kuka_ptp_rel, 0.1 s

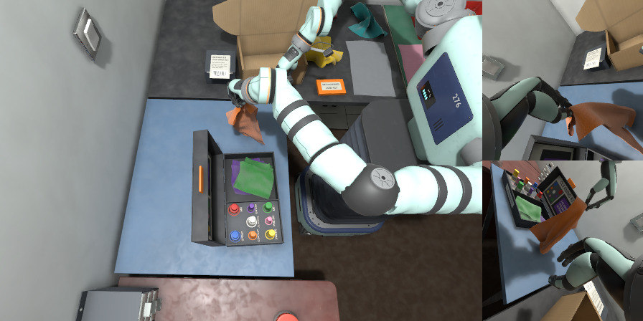R joints 61 85 -67 129 68 -46 52, 443 -215 161, 8 5 -100, 82 57 9, 29, tips 13 19 104, 18 60 105, 3 60 105. L joints 99 29 -81 73 95 -56 43, 592 -70 238, 4 -3 -100, -74 67 -5, 0, tips 11 -31 104, 18 -40 105, 4 -34 103. Torso joints 265. Base. Camera 601 379 870, -2 -39 -92, -100 1 2

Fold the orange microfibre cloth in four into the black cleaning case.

R: GRIP(28.7)
L: GRIP(0.4)
